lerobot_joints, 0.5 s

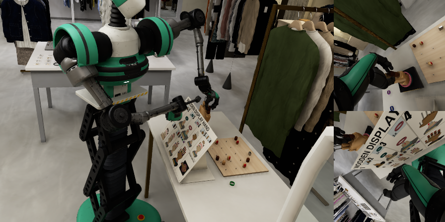R joints 41 -7 -87 80 82 -64 95, 99 292 260, -88 46 -12, 22 18 -96, 28, tips 15 25 124, 21 69 125, 4 68 125, -12 69 122, -28 71 109. L joints 17 108 -77 124 26 -60 129, 169 553 207, -17 8 -98, -32 -95 -2, 21, tips 15 -29 124, 24 -65 125, 6 -65 125, -10 -40 63, -21 -39 57. Torso joints 453. Base. Camera 909 -697 937, -57 67 -48, 72 69 10
{"right_j1.pos": 40.6, "right_j2.pos": -7.0, "right_j3.pos": -86.8, "right_j4.pos": 80.3, "right_j5.pos": 81.8, "right_j6.pos": -64.2, "right_j7.pos": 95.3, "right_grip.pos": 29, "right_thumb_x.pos": 15.0, "right_thumb_y.pos": 25.3, "right_thumb_z.pos": 124.3, "right_index_x.pos": 21.0, "right_index_y.pos": 68.5, "right_index_z.pos": 125.4, "right_middle_x.pos": 4.1, "right_middle_y.pos": 68.1, "right_middle_z.pos": 124.9, "right_ring_x.pos": -12.4, "right_ring_y.pos": 68.6, "right_ring_z.pos": 121.7, "right_little_x.pos": -27.6, "right_little_y.pos": 70.9, "right_little_z.pos": 109.2, "left_j1.pos": 17.5, "left_j2.pos": 108.5, "left_j3.pos": -77.0, "left_j4.pos": 124.3, "left_j5.pos": 25.8, "left_j6.pos": -59.9, "left_j7.pos": 129.0, "left_grip.pos": 22, "left_thumb_x.pos": 15.0, "left_thumb_y.pos": -28.9, "left_thumb_z.pos": 124.1, "left_index_x.pos": 24.1, "left_index_y.pos": -65.0, "left_index_z.pos": 125.2, "left_middle_x.pos": 6.3, "left_middle_y.pos": -64.9, "left_middle_z.pos": 125.2, "left_ring_x.pos": -9.8, "left_ring_y.pos": -40.4, "left_ring_z.pos": 62.7, "left_little_x.pos": -21.3, "left_little_y.pos": -39.3, "left_little_z.pos": 57.5, "t1.pos": 453.1, "forward.pos": 0.0, "left.pos": 0.0, "turn_left.pos": 0.0}

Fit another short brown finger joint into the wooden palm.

{"right_j1.pos": 40.6, "right_j2.pos": -7.0, "right_j3.pos": -86.8, "right_j4.pos": 80.4, "right_j5.pos": 81.8, "right_j6.pos": -64.2, "right_j7.pos": 95.3, "right_grip.pos": 29, "right_thumb_x.pos": 15.0, "right_thumb_y.pos": 25.1, "right_thumb_z.pos": 124.3, "right_index_x.pos": 20.9, "right_index_y.pos": 68.6, "right_index_z.pos": 125.4, "right_middle_x.pos": 4.1, "right_middle_y.pos": 68.3, "right_middle_z.pos": 125.3, "right_ring_x.pos": -12.5, "right_ring_y.pos": 68.6, "right_ring_z.pos": 121.8, "right_little_x.pos": -27.6, "right_little_y.pos": 71.3, "right_little_z.pos": 109.2, "left_j1.pos": 18.3, "left_j2.pos": 115.5, "left_j3.pos": -75.9, "left_j4.pos": 129.2, "left_j5.pos": 27.1, "left_j6.pos": -57.3, "left_j7.pos": 125.8, "left_grip.pos": 22, "left_thumb_x.pos": 14.6, "left_thumb_y.pos": -29.3, "left_thumb_z.pos": 124.1, "left_index_x.pos": 24.0, "left_index_y.pos": -65.1, "left_index_z.pos": 125.2, "left_middle_x.pos": 6.3, "left_middle_y.pos": -65.0, "left_middle_z.pos": 125.2, "left_ring_x.pos": -9.8, "left_ring_y.pos": -40.4, "left_ring_z.pos": 66.0, "left_little_x.pos": -21.2, "left_little_y.pos": -39.3, "left_little_z.pos": 58.4, "t1.pos": 453.2, "forward.pos": 0.0, "left.pos": 0.0, "turn_left.pos": 0.0}
